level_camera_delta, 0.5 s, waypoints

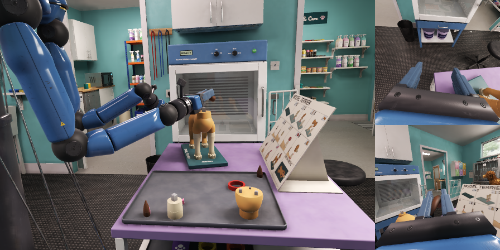R 79 102 1028, 70 -24 67, 67 -10 -73, 21. L -134 235 1293, 29 64 71, 93 0 -37, 73. Base. Camera 393, -1 22 98, 100 4 0

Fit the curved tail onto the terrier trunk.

R483482579456452483479 L500500500 B500500500
